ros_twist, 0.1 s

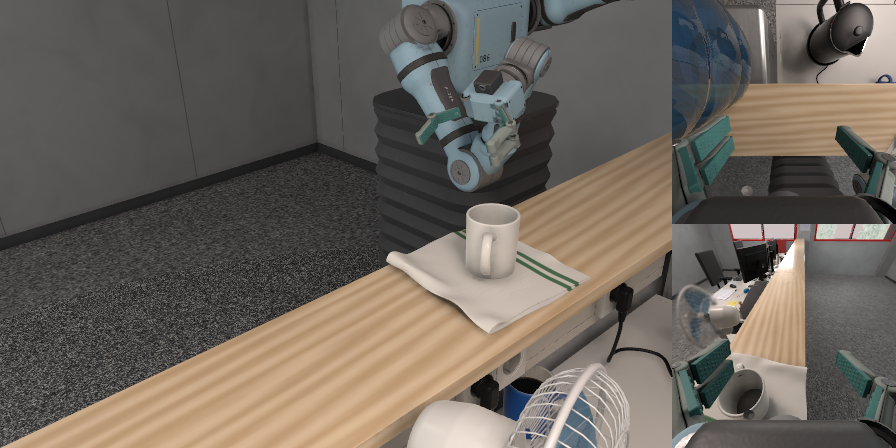R 350 -418 189, 12 -90 -41, -99 -13 -1, 120. L 535 87 225, 0 0 -100, 0 -100 0, 120. Camera 960 -1103 511, -72 53 -44, 62 78 -6

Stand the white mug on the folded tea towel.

right_twist: {linear: {x: -0.073, y: -0.089, z: 0.017}, angular: {x: -0.30, y: -0.04, z: -0.33}}
right_gripper: {position: 0.120}
left_twist: {linear: {x: 0.000, y: 0.000, z: 0.000}, angular: {x: 0.00, y: 0.00, z: 0.00}}
left_gripper: {position: 0.120}
